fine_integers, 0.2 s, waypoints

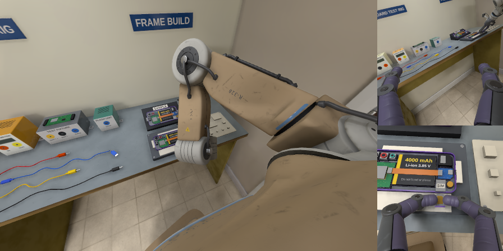R 385 -261 842, 66 -17 -73, -25 -97 0, 7, tips 0 -12 130, 0 12 131. L 171 484 980, 72 -70 -7, -69 -68 -25, 126, tips 0 75 146, 0 -74 147. Base. Head -37 45. Camera 87 -46 1331, 56 -42 -71, -60 -80 0
38450,-26106,84228,28165,-3593,11118,694,0,-1186,13020,0,1168,13121,17061,48367,97958,18060,-10206,18706,12610,0,7457,14601,0,-7409,14652,0,0,0,-6471,7940

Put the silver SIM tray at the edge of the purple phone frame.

38444,-26081,84221,28174,-3585,11116,0,0,-985,12920,0,568,12727,17047,48372,97957,18058,-10218,18716,12610,0,7458,14600,0,-7410,14652,9,2,4,-6446,7940
